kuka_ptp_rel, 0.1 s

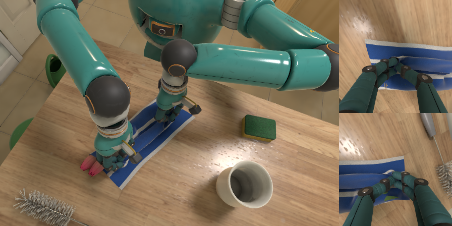R joints 136 21 -85 51 98 -82 79, 628 102 61, 27 7 -96, 91 -34 23, 0, tips 0 -8 145, 12 2 145, -12 3 146. L joints 132 74 -84 120 -76 87 54, 453 166 42, 11 3 -99, 94 -34 9, 0, tips 0 8 145, 12 -4 147, -12 -3 146. Torso joints 371. Base. Camera 688 223 614, -39 -9 -92, -40 91 8

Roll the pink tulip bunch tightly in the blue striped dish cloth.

R: SET_thumb({thumb_x 0.0, thumb_y -12.0, thumb_z 4.0})
R: SET_index({index_x 0.0, index_y 11.0, index_z 3.0})
R: SET_middle({middle_x 0.0, middle_y 11.0, middle_z 3.0})
L: SET_thumb({thumb_x 0.0, thumb_y 13.0, thumb_z 4.0})
L: SET_index({index_x 0.0, index_y -11.0, index_z 3.0})
L: SET_middle({middle_x 0.0, middle_y -11.0, middle_z 3.0})
